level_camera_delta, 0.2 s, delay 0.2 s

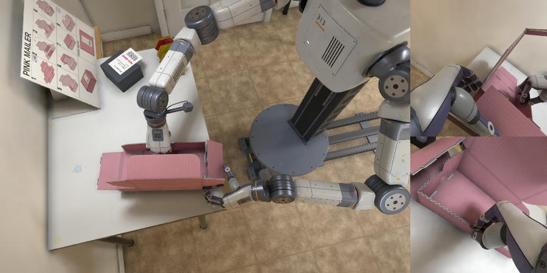R -151 911 363, -1 98 20, 2 20 -98, 0, tips 16 38 124, 22 50 125, 4 51 125, -13 50 121, -28 49 109. L 2 891 223, -72 38 58, 61 -3 79, 84, tips 18 26 117, 21 -73 124, 4 -73 125, -13 -75 121, -28 -95 107. Camera 1761, -2 92 40, 100 2 0

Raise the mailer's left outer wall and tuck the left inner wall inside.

R500505500501500500500t504533483i497483492m501494497r501496498l500500500 L497514498485511507502t501501499i499498502m500499500r500500500l500500500
